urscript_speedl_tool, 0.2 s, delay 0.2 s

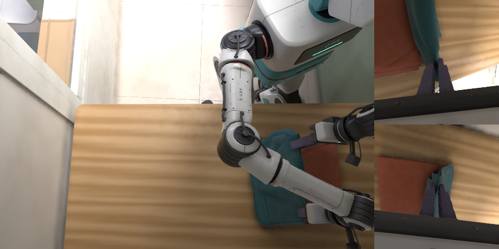R 344 996 -8, -14 99 -1, -99 -14 -4, 9. L 340 997 194, -42 91 -4, -91 -42 -3, 8. Base. Camera 1193, 0 97 25, 100 0 0

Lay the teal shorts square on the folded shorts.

speedl(in_tool([0.001, -0.065, 0.017, 0.00, 0.00, 0.00]), a=5) # right
rq_move(240) # right
speedl(in_tool([-0.001, -0.066, -0.002, 0.11, 0.01, 0.01]), a=5) # left
rq_move(241) # left
set_base([0.000, 0.000, 0.00])
